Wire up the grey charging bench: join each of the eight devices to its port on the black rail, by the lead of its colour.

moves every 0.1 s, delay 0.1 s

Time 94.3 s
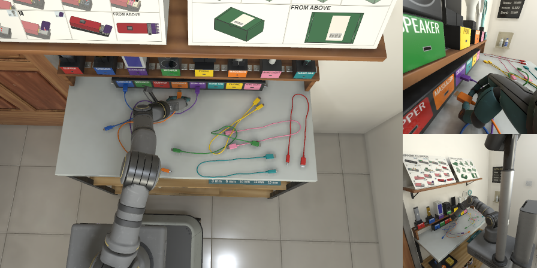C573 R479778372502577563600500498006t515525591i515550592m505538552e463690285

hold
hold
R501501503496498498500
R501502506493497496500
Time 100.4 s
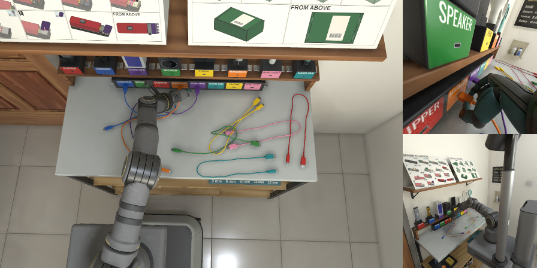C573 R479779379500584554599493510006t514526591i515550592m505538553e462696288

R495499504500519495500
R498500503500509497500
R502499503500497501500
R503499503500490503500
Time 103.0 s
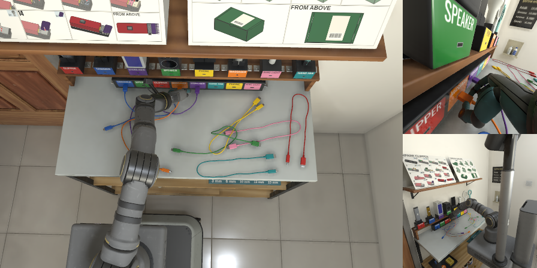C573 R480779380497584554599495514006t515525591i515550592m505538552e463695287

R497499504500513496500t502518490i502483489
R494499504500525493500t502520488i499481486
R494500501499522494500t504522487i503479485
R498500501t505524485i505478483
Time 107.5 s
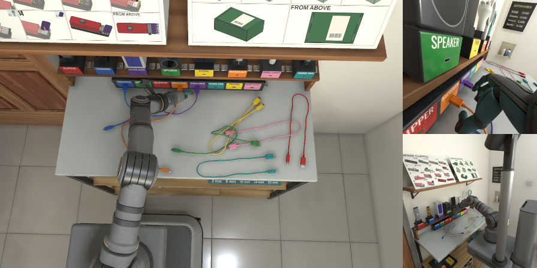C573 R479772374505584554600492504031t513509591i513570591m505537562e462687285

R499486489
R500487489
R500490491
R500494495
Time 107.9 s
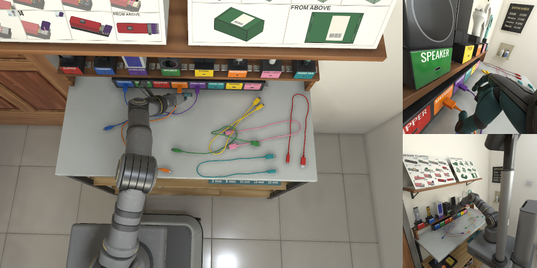C573 R479767370505584554600492504031t513509591i513570591m505537562e463681282

hold
hold
hold
R501507500506501501500t501505499i501494500
R501515500512502502500t501511499i501489500
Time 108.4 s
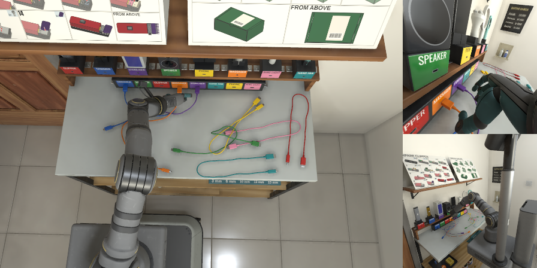C573 R478767370505584554600492504031t513509591i513570591m505537562e462681282

R501521501517503504500t500506499i500494499m500500499
R502521503519503504500t500500501i500499500m500500501
R502520508518502505500t501500500i500497500
R501518512516502504500m500500501
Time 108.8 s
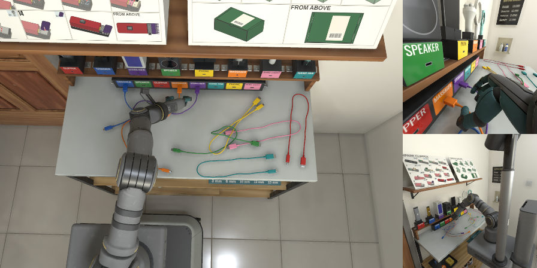C573 R479774371504571571600496499022t513516591i514563591m505537562e462687285

R501515515510501503500t500503500
R501512514t500503500i501498500
R501507509t501512497i502489496m500500498
Rt500501500i500500501m500500499
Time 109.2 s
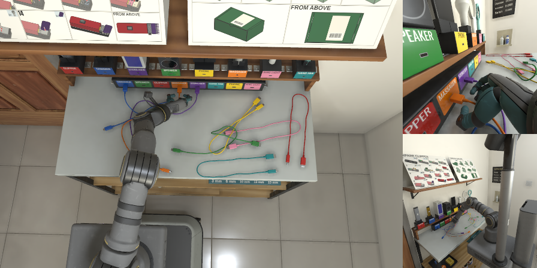C573 R479779376502562578600500498016t514519591i514558591m505537563e462695287

Rt500504499i500496499
Rt500496501i499505502m500500501
hold
Rm500500501
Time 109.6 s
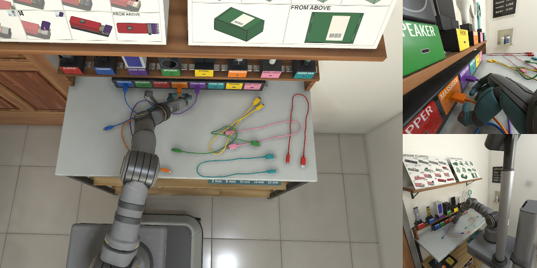C573 R479779377502562578600500498012t514522590i514556591m505537562e462695287

hold
Ri500501500
hold
Rt500505500i500495500
R500499501
hold
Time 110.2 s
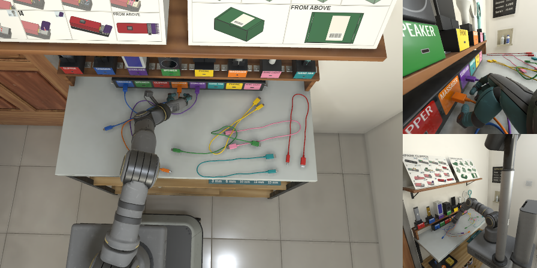C573 R479779377502562578600500498012t514522590i514556592m505537562e462695287

R499499501i500495500
Rt500501500i501495500
Rt500502500i501495500
Rt500503500i501495500
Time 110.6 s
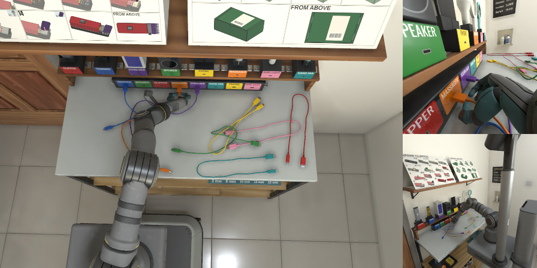C573 R479779377502562578600500498006t514525590i515551592m505537562e462695287

Rt500499500i500499500
Rt501508496i502491495m500500499
Rt502518490i503483488m500500497
Rt503524485i505478482
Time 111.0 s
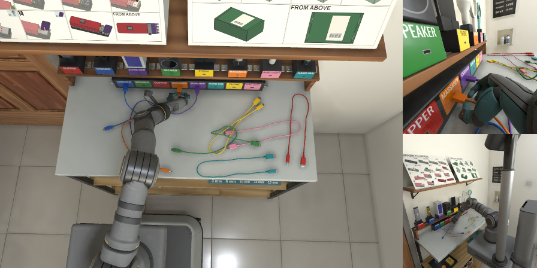C573 R479779377502562578600500498005t515525591i516549592m505537562e462695287

R501499501t503525484i504477482m500500497
R502499502m500500497
R502500503
R502500504m500500497
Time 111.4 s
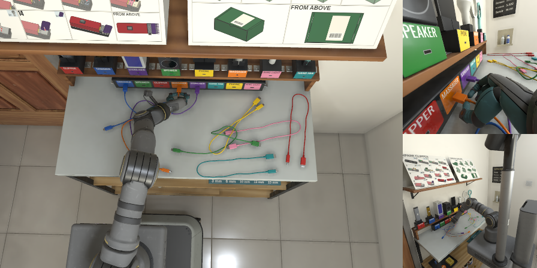C573 R479779377502562578600500498005t514526591i515549593m505537558e462695287

R502500506
R502499507
R501499508m500500498
hold
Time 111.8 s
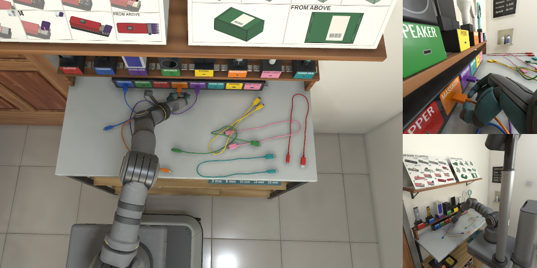C573 R479779377502562578600500498004t513526591i515550593m505537556e462695287

R498500507
R498502507i506476481m500501498
R500502507
R501502507
R503502507
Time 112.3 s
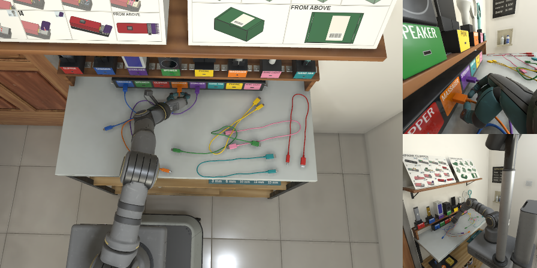C573 R479779377502562578600500497005t513526591i515550593m505538553e462695287

R502501507
R501500507
R500500507
hold
R500501507
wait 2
R500501505
R500500503
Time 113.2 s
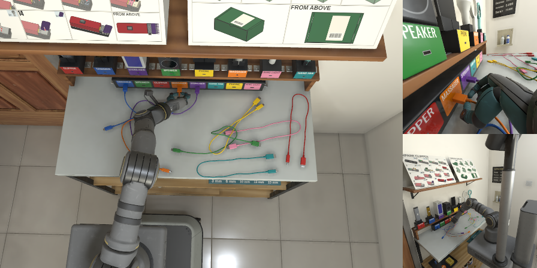C573 R479779377502562578600500497005t513526591i515549593m505538553e462695287

R500500501
R501500499
hold
hold
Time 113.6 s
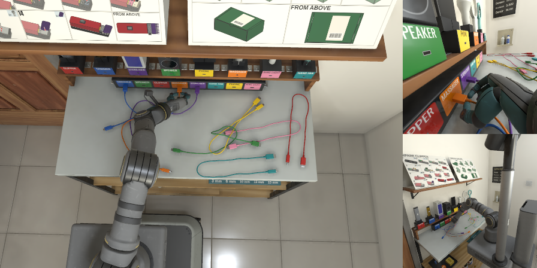C573 R479779377502562578600500498005t513526591i515549593m505538553e462694287

hold
Rt503520488i504482486
Rt501507497i501493496
Rt500499500i500501500
Rt500498500
Rt500497500i500503500
Rt500497500i499505500m500500501
Rt500493500i499509499m500499504
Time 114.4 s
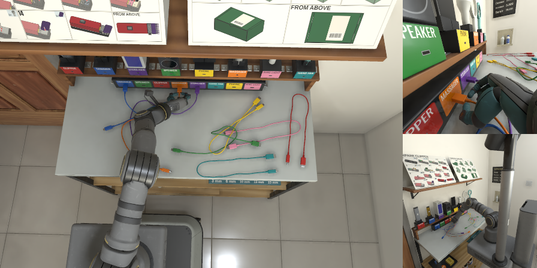C573 R479779377502562578600500498009t513523591i515551593m505538553e462695287

R500499500t500494499i499509498m500500505
Rt500496499m500500505
Rt501499499m500500505
R500499498i500501500m500499504
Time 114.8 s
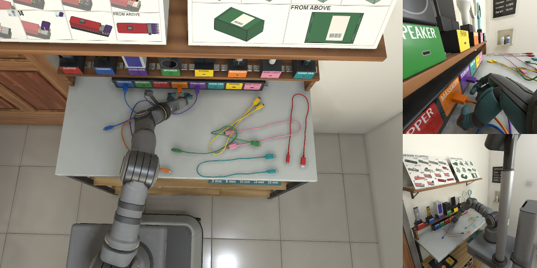C573 R479779377502562578600500498018t513518590i514560591m505537559e462694287

R500493488m500499503
R502484477
R511473469m500500501
R522469468
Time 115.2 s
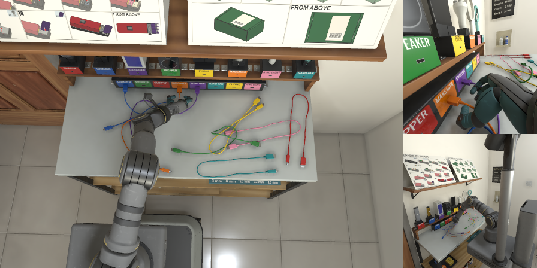C573 R480774370502562578600500498018t514518590i514560591m505536562e463686284

R537479482
R545495501
R537516518500500501500
R521529526e510538513
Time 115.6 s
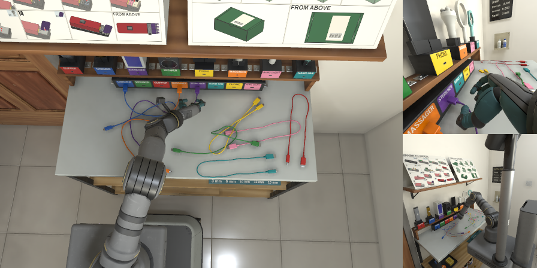C573 R495770368502562578600500498018t514518590i514560591m505537562e469683281

R508529525501500500500
R503522520
R500511512
hold
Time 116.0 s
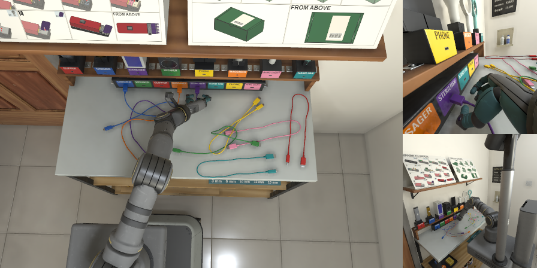C573 R497779376502562579600500498018t514518590i514560591m505537562e469695285

hold
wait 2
R498500502t500505500i500495500
R497500503
hold
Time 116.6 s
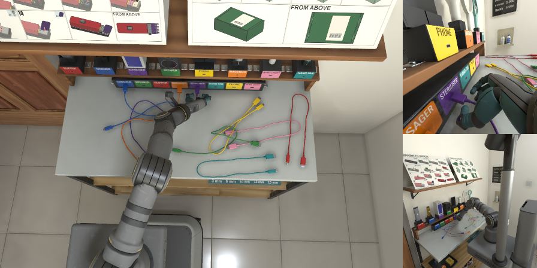C573 R496780377502561579600500498015t514520590i514558591m505537562e469696285

Ri500495500
Rt500502500
Ri500495500
Rt501503500i501495500
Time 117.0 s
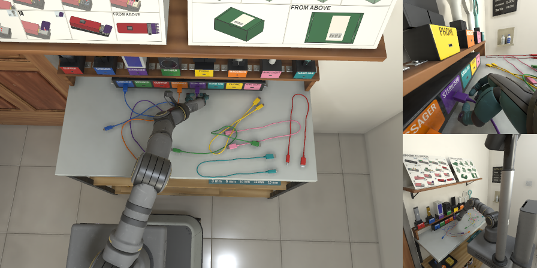C573 R496780377502561579600500498009t514524590i515553592m505537562e469696285

Rt501503500i501495500
Rt500503500i500499500
Rt500499500i500499499
R501499501t501509496i502490495m500500499
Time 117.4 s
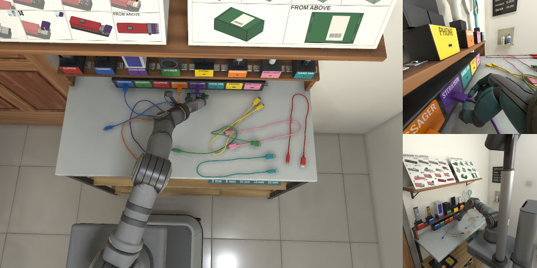C573 R496779377502561579600500498005t515525591i515550592m505537562e469696285

R502498501t502517490i504482488m500500497
R502498502t503524485i505478483
R502499504i505477483m500500497
R502500505m500500497
R502500506t504525484i506477482
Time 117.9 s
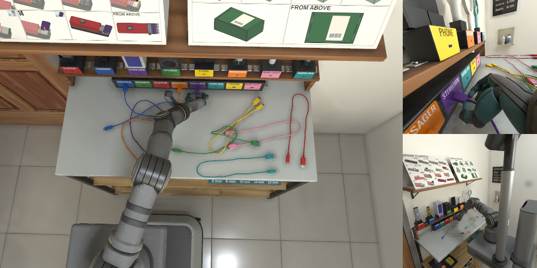C573 R496779377502562579600500498005t514526591i515550592m505537559e469696285

R501499507i506476481m500500497
R500498508
R499499508
R498500507m500500498
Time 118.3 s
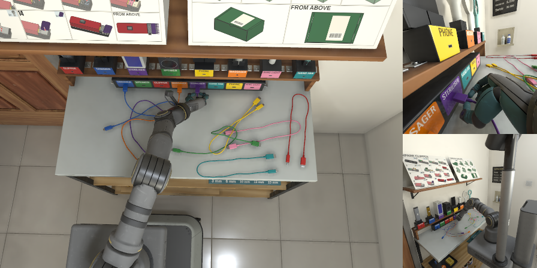C573 R496779377502562579600500497005t513526591i515550593m505537556e469696285

R499502507
R500502507
R501502507m500501498
R502501507
R501500507
R500499507
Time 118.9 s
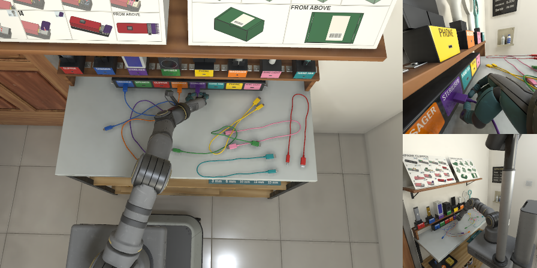C573 R497779377502562579600500498005t513526591i515550593m505538553e469696285

R499500507
R499501507
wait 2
R500501505
R500500503
R500500502
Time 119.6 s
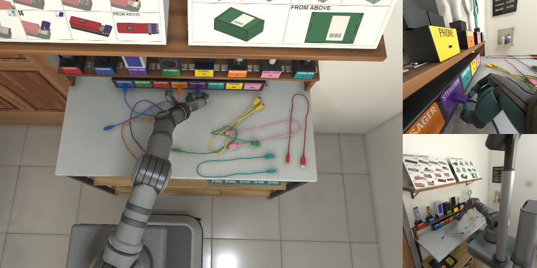C573 R496779377502561579600500498005t513526591i515550593m505538552e469696285

R500500500
hold
hold
hold
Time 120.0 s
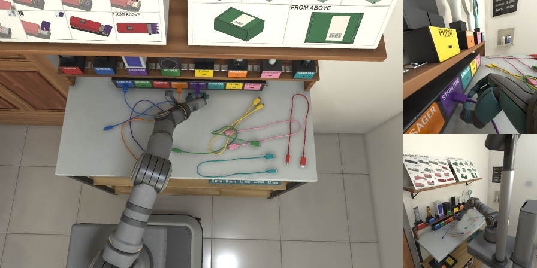C573 R496779377502561579600500498005t513526591i515550593m505538552e469696285

Rt502514493i503486492
Rt499500500i500499500
Rt500499500i500501500
Rt500498500i500502500
Rt500497500i500503500
Rt500496500i500503500
Rt500492500i499510499m500499504
Rt500494500m500498506
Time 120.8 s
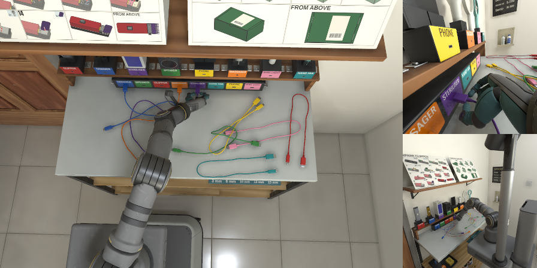C573 R496779377502561579600500498011t513522591i515553593m505538553e469696285

Rt500497500i499506499m500499507
Rt501500499m500500505
R500495492i500500499m500501505
R500487480499500500500m500501504
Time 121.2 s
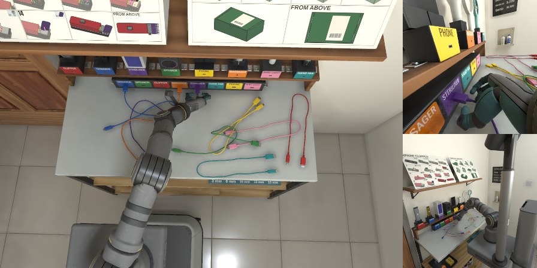C573 R496779377502561579600500498018t513518591i514561592m505536560e469695285

R501480470494497498500
R504477468486493494500m500500501
R509478470480489491500
R515479475477487490500
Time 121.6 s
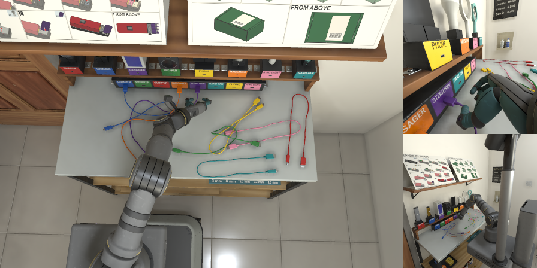C573 R497772366501570572600495504018t514518590i514561591m505537563e469681279

R520481479476486490500m500500499
R523485482476485490500
R524488484477484490500
R525491485478484490500
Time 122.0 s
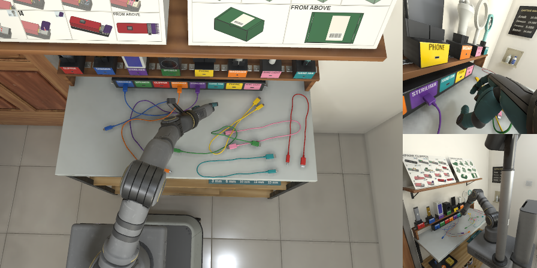C573 R505766358500588547596486525018t514518590i514561591m505537562e468672274

R525493485479483489500
R525496484479482488500
R525497484480482488500
R525498484481482487500
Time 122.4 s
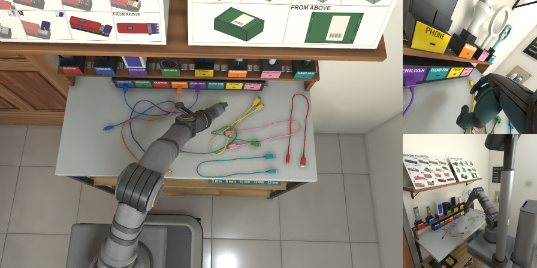C573 R514764351506597522585483550018t514518590i514561591m505537562e467670273

R525499484482482486500
R525499484482481485500e507501496
R525500484482481485500
R525501484483482484500
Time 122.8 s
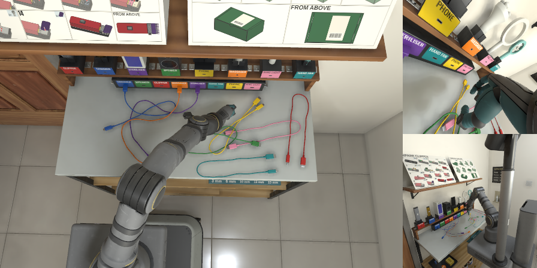C573 R524764344522598502567484573018t514518590i514561591m505537562e470670271

R525502483484482483500
R525504483485483482500
R526507483485483482500
R526510483485484482500
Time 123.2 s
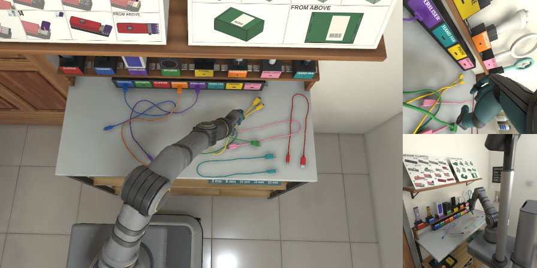C573 R535765338544589490544488589018t514518590i514561591m505537562e472671271

R524514484485485482500
R521519486487487483500
R517521489490490487500
R514520491494494492500
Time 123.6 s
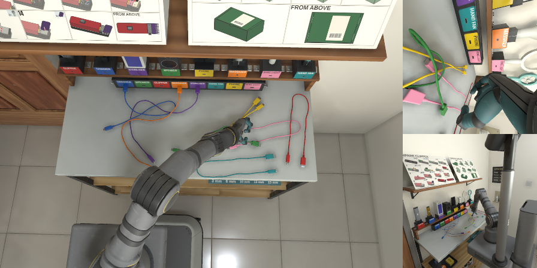C573 R545770332565574485525497597018t514518590i514561591m505537562e477676272

R510515493
hold
hold
R500500500
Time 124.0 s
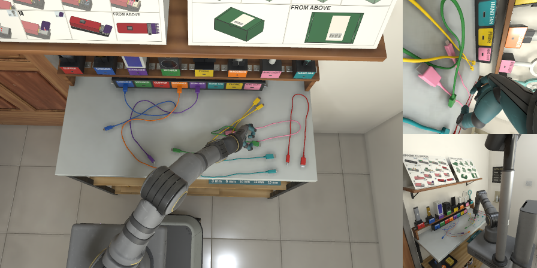C573 R548775329569571485521500598018t514518590i514561591m505537562e480679272

hold
R501501500500500501500t500502500i500498500
R504505498501499505500t500505499i501495498
R506511495502498509500t500502500i500498500
R507515494502497512500t501506498i501494498m500500499
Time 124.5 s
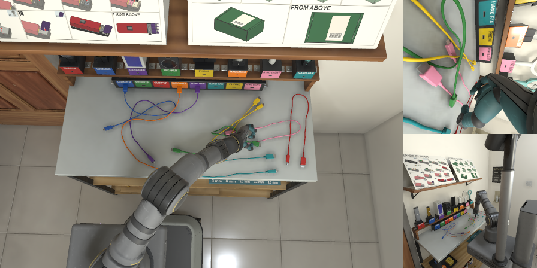C573 R549776329567573486521500598014t514521590i514558590m505537562e483680271

R505518496502497512500t501513496i502488496m500500497
R503517498501498509500t500499501i500501501m500500501
R501514499m500500501
R500508500500500501500i498508503
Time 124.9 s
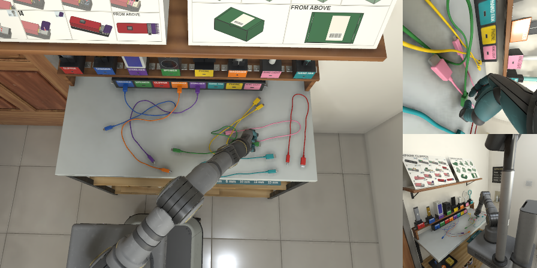C573 R550783328557582489518500598005t514527589i515552589m505537561e489683267

Rt500496501i499507503
hold
R500500500i500501500
Ri500499500
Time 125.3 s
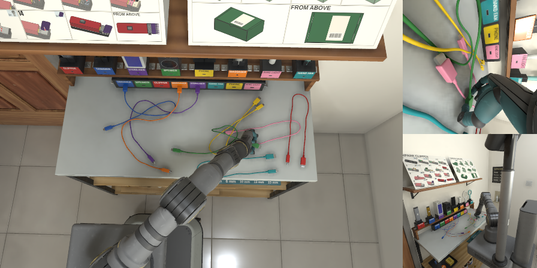C573 R550785327556582489518501598015t514521591i514560592m505537562e490684267

hold
R500500500500501500500t500503500i500497500
R500500500500505500500t500505500i500495500
R500500500500509500500i501495500
